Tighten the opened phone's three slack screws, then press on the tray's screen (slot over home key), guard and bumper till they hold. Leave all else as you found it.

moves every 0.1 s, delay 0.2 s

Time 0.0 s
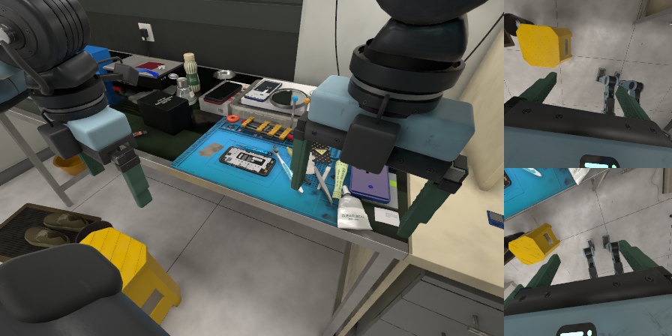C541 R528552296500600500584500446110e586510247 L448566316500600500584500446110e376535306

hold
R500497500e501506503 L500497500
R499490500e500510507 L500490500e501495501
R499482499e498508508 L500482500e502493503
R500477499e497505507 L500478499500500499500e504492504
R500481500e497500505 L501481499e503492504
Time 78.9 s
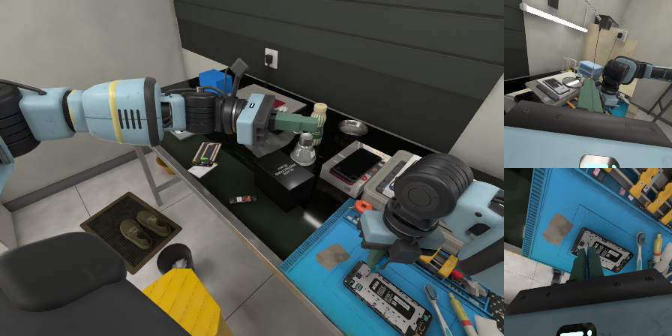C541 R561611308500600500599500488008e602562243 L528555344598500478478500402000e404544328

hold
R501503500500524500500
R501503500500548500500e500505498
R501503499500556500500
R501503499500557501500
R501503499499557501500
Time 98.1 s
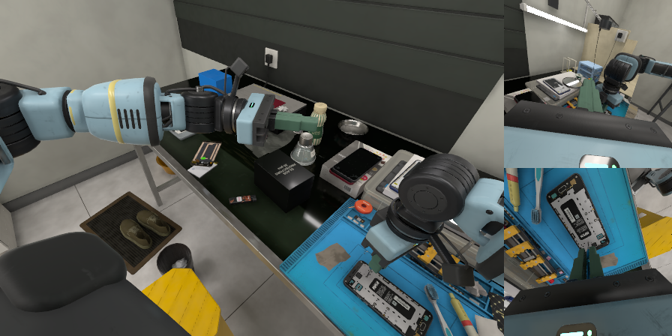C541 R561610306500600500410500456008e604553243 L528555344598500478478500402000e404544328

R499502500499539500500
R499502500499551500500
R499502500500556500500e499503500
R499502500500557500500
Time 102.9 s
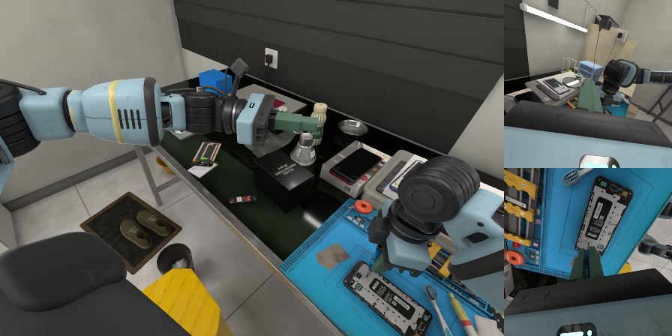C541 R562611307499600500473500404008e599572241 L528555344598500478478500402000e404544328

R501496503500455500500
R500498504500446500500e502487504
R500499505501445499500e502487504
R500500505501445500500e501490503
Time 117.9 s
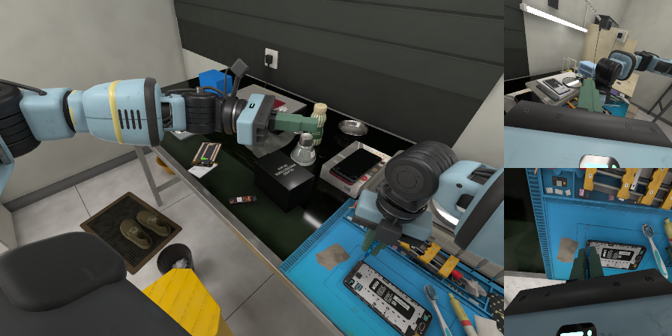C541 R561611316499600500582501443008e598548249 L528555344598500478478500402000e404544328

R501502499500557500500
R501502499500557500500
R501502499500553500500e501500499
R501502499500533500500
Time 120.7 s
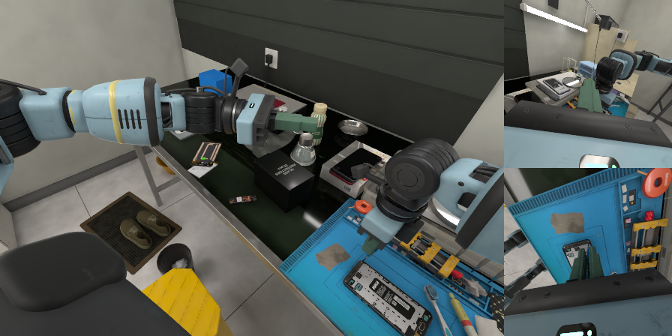C541 R561610315499600500569500572008e598548249 L528555344598500478478500402000e404544328

R499500499501445500500e502499498
R501500499500445500500
R501500499500445500500
R500501499500445500500e501499499
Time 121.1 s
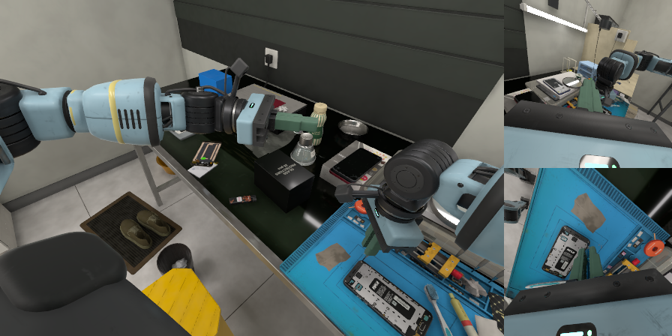C541 R560610315500600500492500600008e598547249 L528555344598500478478500402000e404544328

R501500499501445500500
R501499499501445500500
R502500499501445500500e502499498
R501500500501444499500
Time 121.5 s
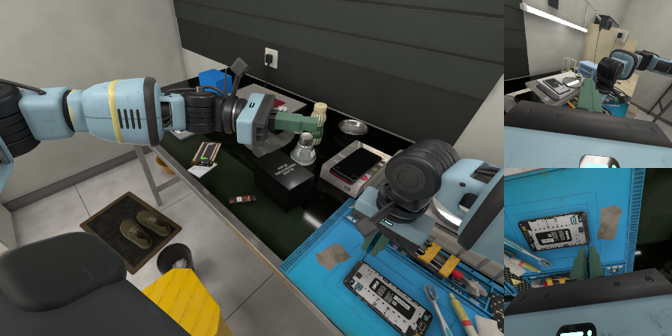C541 R561609314499600500414499552008e599547248 L528555344598500478478500402000e404544328

R501500500500445499500
R501501500500450500500
R501501501500473500500
R500502500500498500500
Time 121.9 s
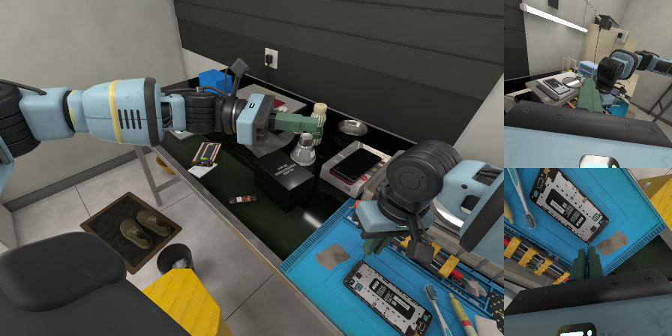C541 R561610314500600500404500471008e599548248 L528555344598500478478500402000e404544328

R499503500500515500500
R500503500500525500500
R499503500500539500500
R499503500500551500500
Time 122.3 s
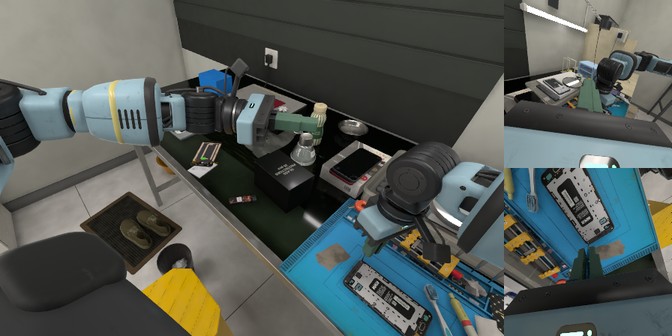C541 R561611314500600500406500467008e599548248 L528555344598500478478500402000e404544328

R499502500499556501500e500500500
R499502500499557501500
R499503501499557500500
R499503501499557500500e499501500
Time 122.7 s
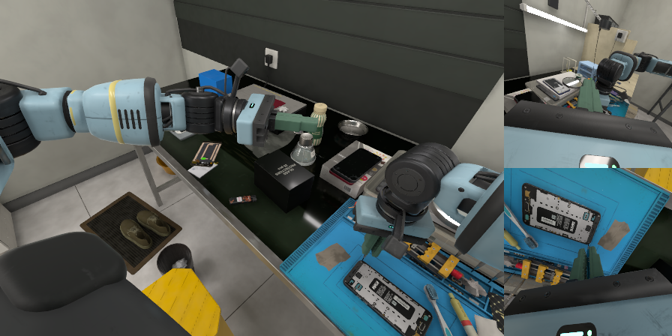C541 R561611315499600500411499546008e599549248 L528555344598500478478500402000e404544328

R499502501500557500500
R500502501500553500500
R500502501499533500500
hold
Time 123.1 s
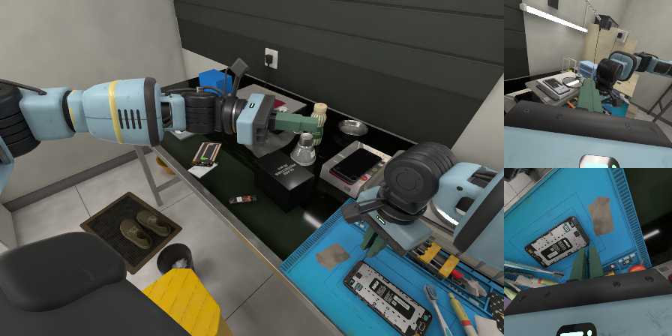C541 R560611315499600500468500595008e599550248 L528555344598500478478500402000e404544328

R500502500500502500500
hold
hold
R500502500500499500500
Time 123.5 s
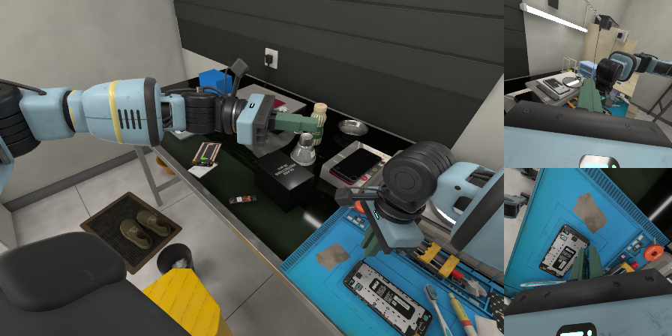C541 R560611315499600500497500600008e598550249 L528555344598500478478500402000e404544328

hold
hold
R500503501500524500500e500499500
R501503501500548500500
R501503501499556500500
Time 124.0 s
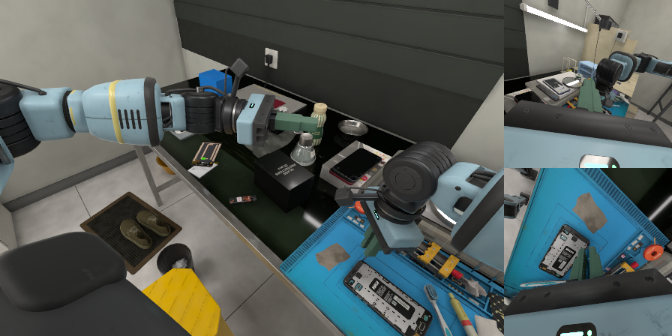C541 R560611315499600500502500600008e598550249 L528555344598500478478500402000e404544328

R501503501499557500500e499502500
R501503501500557500500
R502503501500557500500e500501500
R502503500499557501500
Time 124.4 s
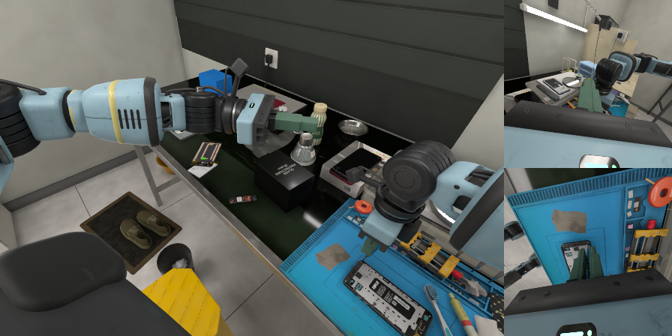C541 R560611316500600500583500556008e598551249 L528555344598500478478500402000e404544328

R502503500499557501500
R502503500499557500500e500502500
R501503499499557500500
R501503499500557500500
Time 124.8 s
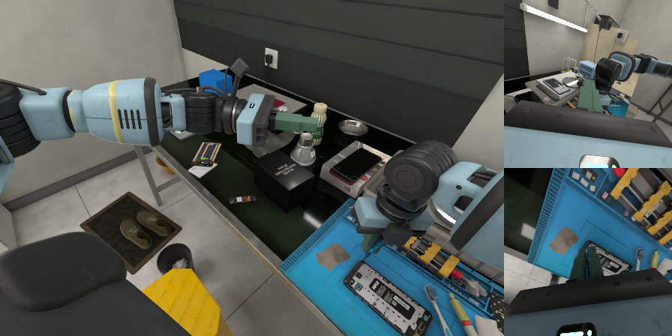C541 R561611316499600500596501473008e598551249 L528555344598500478478500402000e404544328

R501503499500557500500e501502499
R501502498499557500500
R501503498499557501500
R500503498500557501500e501502500
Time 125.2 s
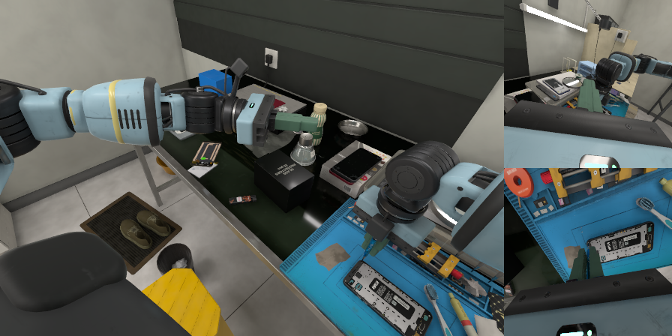C541 R561611316500600500551500414008e598552248 L528555344598500478478500402000e404544328

R500502498499553500500
R500502499499533500500
hold
R500503500500502500500
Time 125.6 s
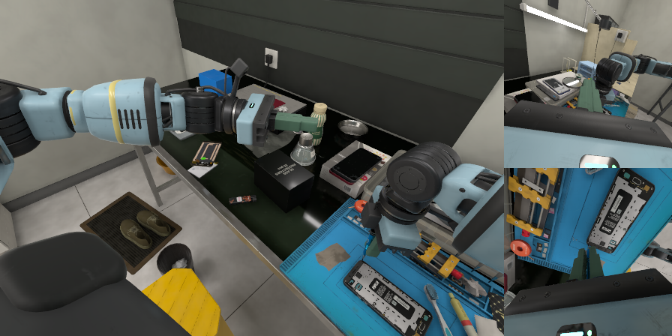C541 R562611315500600500472500404008e599553248 L528555344598500478478500402000e404544328

hold
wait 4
R500500500
R500498500500495500500
R500497500500476500500
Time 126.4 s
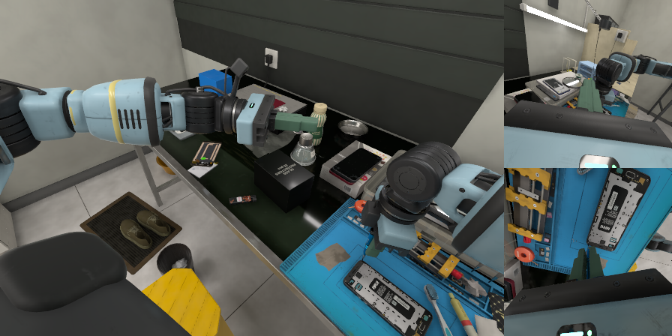C541 R562611315500600500470500405008e599553248 L528555344598500478478500402000e404544328

R500497501501456500500e500495501
R500499501501446500500
R500500501500445500500
R500500501500445500500e499498501
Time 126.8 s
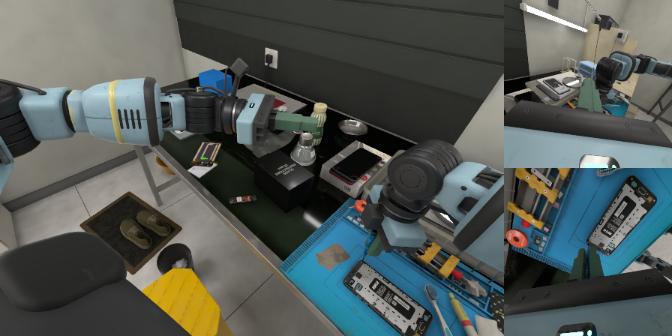C541 R562610315499600500505500400008e599552248 L528555344598500478478500402000e404544328

R499500501501445500500
R499500501501445499500
R499500501500445499500e499498500
R499500500500445500500
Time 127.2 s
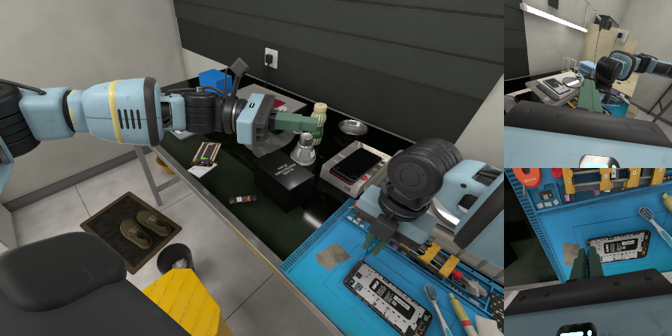C541 R561610316499600500578501437008e599551248 L528555344598500478478500402000e404544328

R499500500500445500500e500496500
R498500500501445500500
R498500500501445500500
R499500499500445500500e500498500
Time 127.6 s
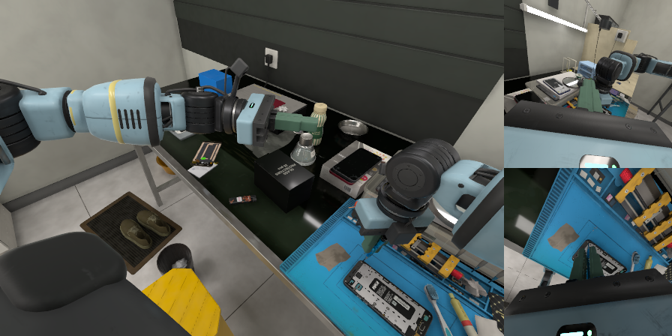C541 R561610316500600500596500527008e598550249 L528555344598500478478500402000e404544328

R499500499500444499500
R499500499501444499500
R499500499501445500500e502498498
R500500499500445500500
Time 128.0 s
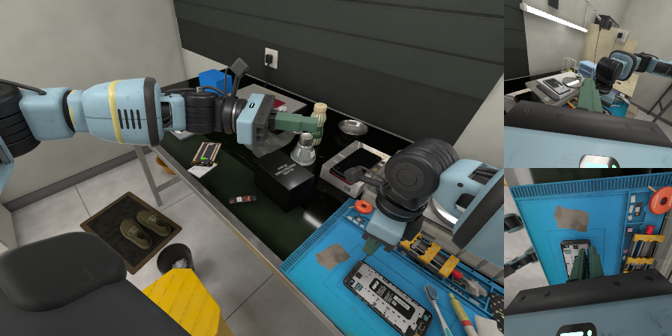C541 R560610315500600500553500585008e598550249 L528555344598500478478500402000e404544328

R501500499500445499500
R500500499501445500500e501498500
R501500499501445500500
R501500499501445500500
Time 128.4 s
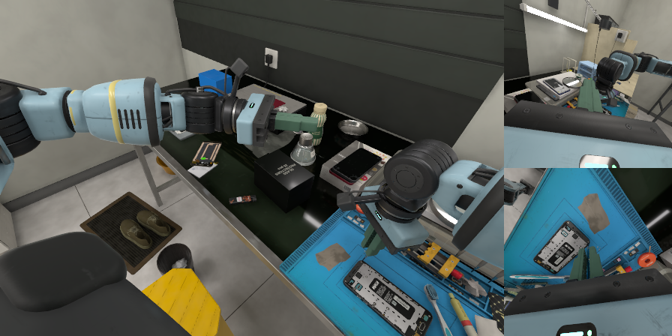C541 R560610315500600500461500592008e598549248 L528555344598500478478500402000e404544328

R501500499500445500500e501498499
R501500499500445499500
R501500500501445500500
R501500500501445500500e502499498
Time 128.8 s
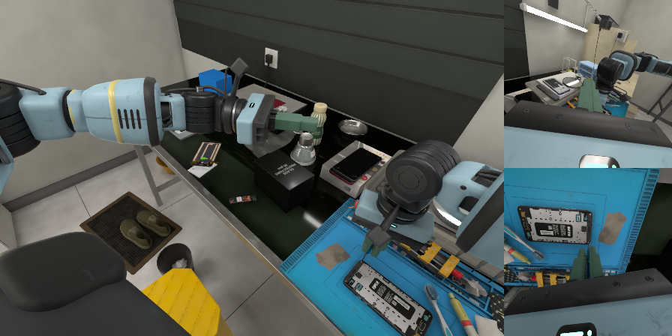C541 R561610314500600500405500532008e599548248 L528555344598500478478500402000e404544328

R502500500501450500500
R500501500500473500500
R500503500499499500500
R499503500500515500500
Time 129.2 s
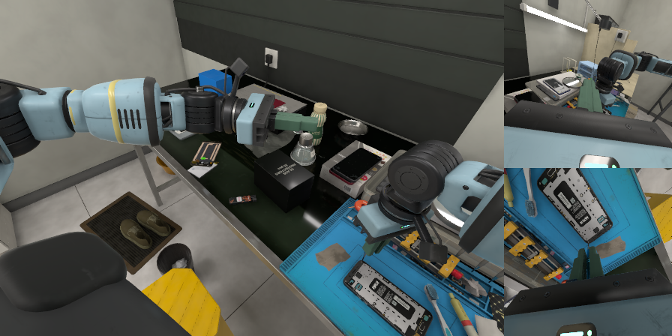C541 R561610314499600500409499459008e599549248 L528555344598500478478500402000e404544328

R499503500500525500500
R499502500500539500500e499500501
R499503500499551500500
R499503500499556500500e499501501
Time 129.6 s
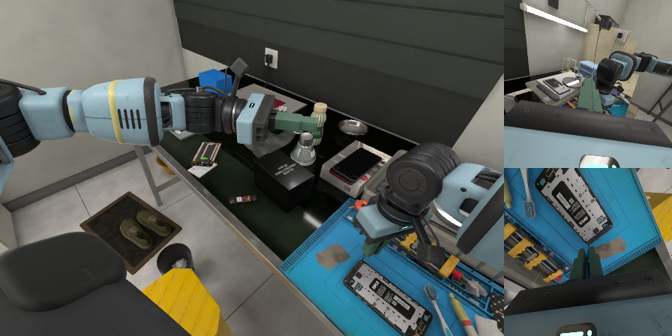C541 R561611314499600500401499485008e599549248 L528555344598500478478500402000e404544328

R499503501499557500500
R500503501500557500500
R500503501500558500500e499500501
R500503501499558501500
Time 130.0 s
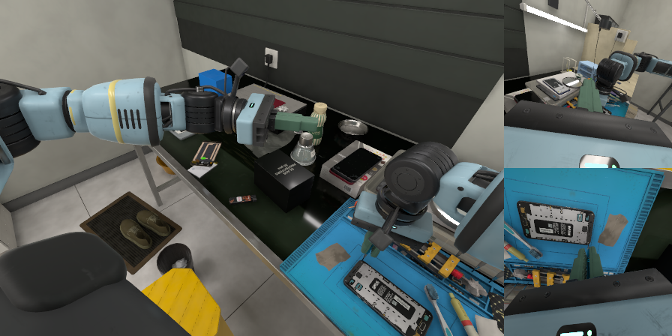C541 R560610315500600500423500564008e599550248 L528555344598500478478500402000e404544328

R500503501499553500500
R500503501500533500500
R501503500500512500500
hold
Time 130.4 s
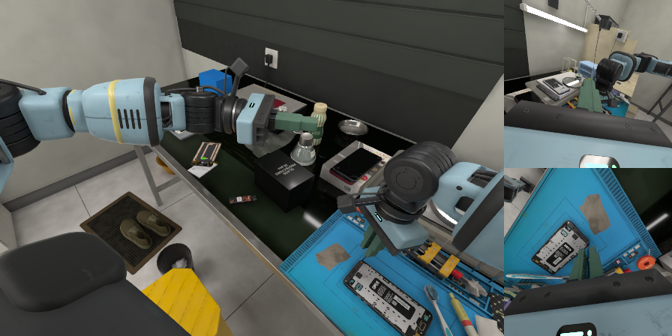C541 R560610315499600500487500599008e598550249 L528555344598500478478500402000e404544328

hold
hold
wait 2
R501503500499524500500
R501503501499548500500e498500502
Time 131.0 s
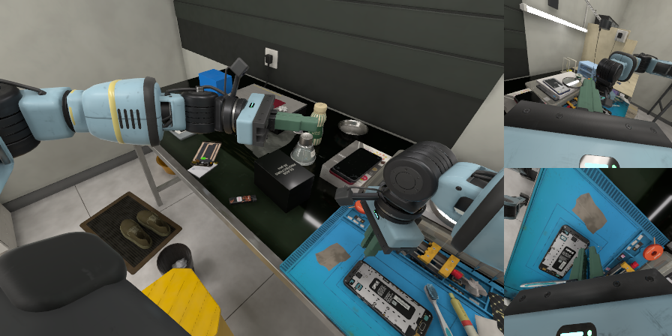C541 R560610315499600500497500600008e598550249 L528555344598500478478500402000e404544328

R501503501499556500500
R501503500499558500500
R501503500499558500500e499502501
R502503500499558500500
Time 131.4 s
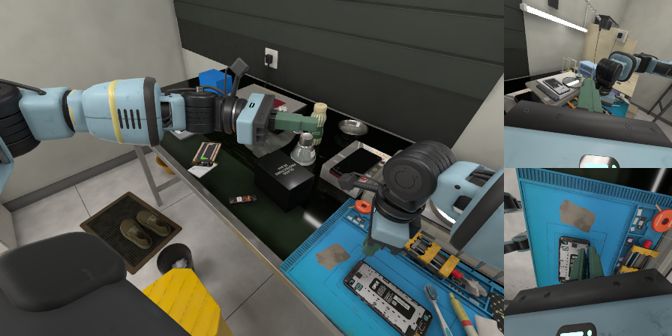C541 R560611316499600500561500580008e598551249 L528555344598500478478500402000e404544328

R502503500499558500500
R502503499499554500500e500502500
R501503499500533500500
R501503499500511500500
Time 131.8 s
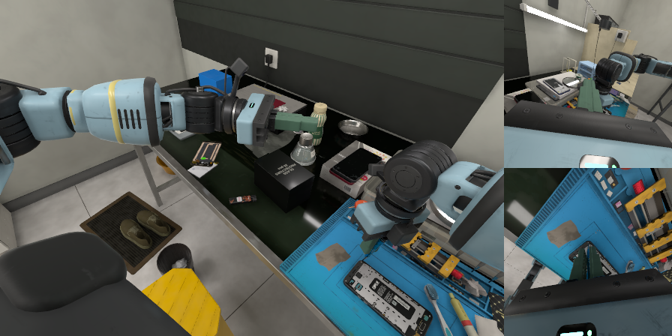C541 R561611316499600500599500515008e598552249 L528555344598500478478500402000e404544328

hold
hold
hold
hold
hold
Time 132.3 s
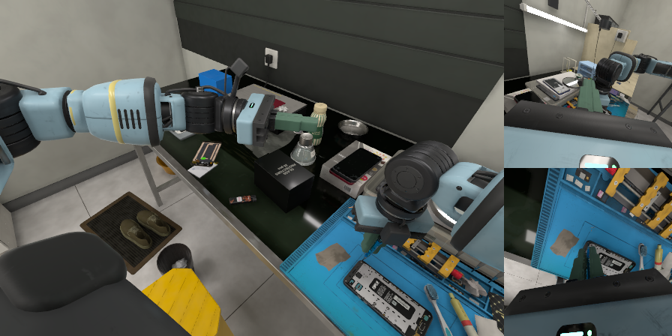C541 R561611316499600501599501485008e598552248 L528555344598500478478500402000e404544328

R501502499499524500500
R501502499499548500500
R501502499499556500500e501502498
R501502499499557501500
R501502498499557501500e501502499
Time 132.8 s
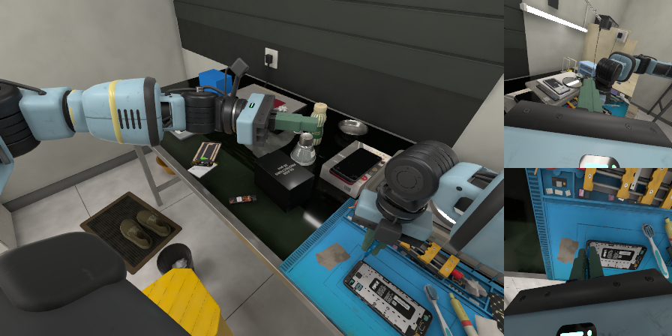C541 R561611316500600500582500443008e598552248 L528555344598500478478500402000e404544328

R501502498499557500500
R500502498499557500500
R500502498500553500500e501503499
R500502499500533500500
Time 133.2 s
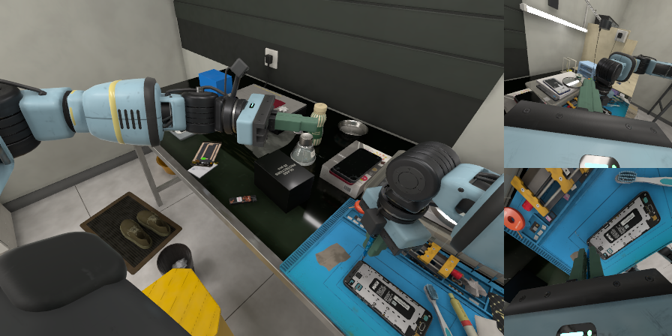C541 R562611315500600500510500400008e598553248 L528555344598500478478500402000e404544328

R500502500500512501500
hold
hold
hold
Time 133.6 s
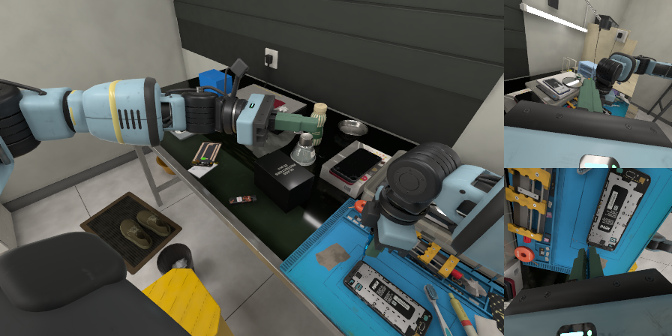C541 R562611315499600500469500405008e599554248 L528555344598500478478500402000e404544328

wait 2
R500499500
R500497500500498500500
R500495500500491500500
R500493500500482500500
R501490500500472499500
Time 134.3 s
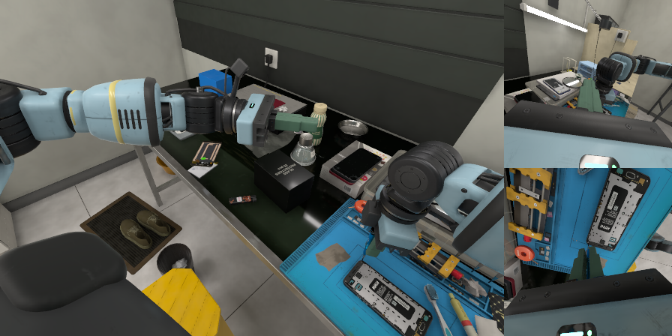C541 R562610315499600500472500404008e599554247 L528555344598500478478500402000e404544328

R502487499500464499500e501490501
R504490499500460500500e504491497
R506495498500459500500e504495497
R507499498500460500500e504497497
